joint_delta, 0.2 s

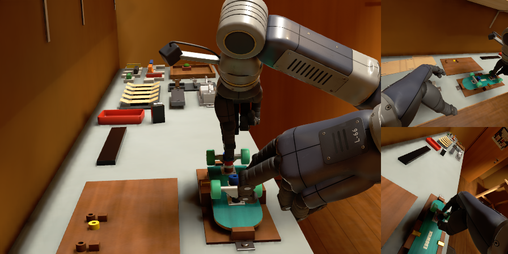R joints -35 37 19 81 -54 -115 80, 496 -162 65, 0 0 -100, 9 -100 0, 13, tips 15 27 124, 15 67 126, 6 43 74, -10 40 66, -22 40 60. L joints -97 4 122 126 43 -90 11, 406 152 120, 10 -70 -70, -99 -14 0, 91, tips 15 6 124, 24 -100 125, 6 -101 125, -10 -40 66, -21 -39 59. Torso joints 559. Base. Camera 459 705 331, 11 -96 -26, -99 -11 -3

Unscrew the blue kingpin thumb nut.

R434586666410375498606494t500504500i500495500m500500500r500500500l500500500 L500500500499500500500501t500501500m500500500r500500500l500500500 B500500500
